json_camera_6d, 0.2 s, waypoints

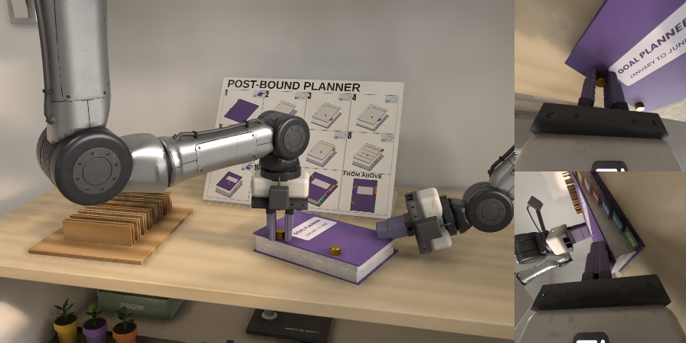R 222 103 940, -92 26 29, 33 92 21, 0. L 41 104 939, 1 96 30, 99 2 -11, 17. Base. Camera 1184, -1 -96 -29
{"right": {"position": [0.222, 0.103, 0.940], "rotation": [0.214, -0.291, 0.933, 0.327, 0.921, 0.212], "gripper": 0.000}, "left": {"position": [0.041, 0.104, 0.939], "rotation": [0.109, -0.296, 0.949, 0.994, 0.021, -0.107], "gripper": 0.017}, "base": [0.000, 0.000, 0.000]}

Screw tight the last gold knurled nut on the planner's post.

{"right": {"position": [0.223, 0.105, 0.940], "rotation": [0.214, -0.291, 0.932, 0.334, 0.919, 0.210], "gripper": 0.000}, "left": {"position": [0.042, 0.104, 0.939], "rotation": [0.585, -0.248, 0.772, 0.811, 0.163, -0.562], "gripper": 0.000}, "base": [0.000, 0.000, 0.000]}
